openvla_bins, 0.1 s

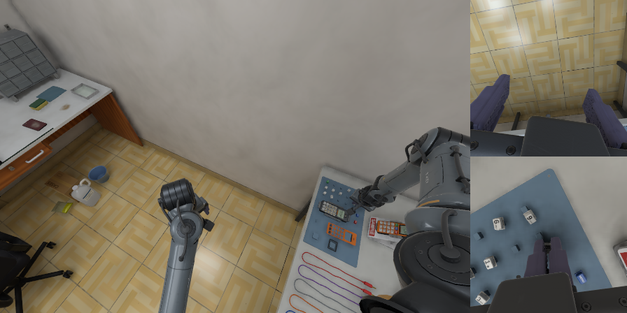R 592 226 948, 24 34 91, 70 59 -41, 8. L -141 215 651, 0 58 82, 74 -55 39, 94. Base. Camera 1730, 0 -58 -82

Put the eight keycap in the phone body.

128 127 127 128 128 128 24 128 128 128 128 128 128 255 128 128 128
